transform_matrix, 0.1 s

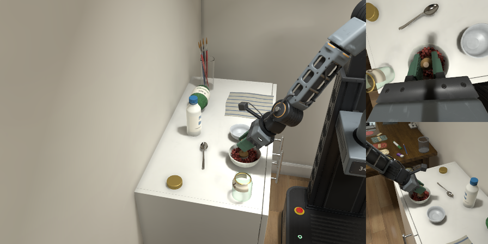R 219 -448 77, -5 -64 -77, -100 9 -1, 22. Camera 1096 -401 790, -78 -23 -58, -25 97 -4
matrix: -0.070 -0.996 -0.051 0.219 -0.766 0.086 -0.637 -0.448 0.639 -0.005 -0.770 0.077; gripper: 0.022

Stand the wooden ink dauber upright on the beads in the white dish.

matrix: -0.069 -0.996 -0.051 0.225 -0.766 0.086 -0.637 -0.444 0.639 -0.005 -0.769 0.077; gripper: 0.012
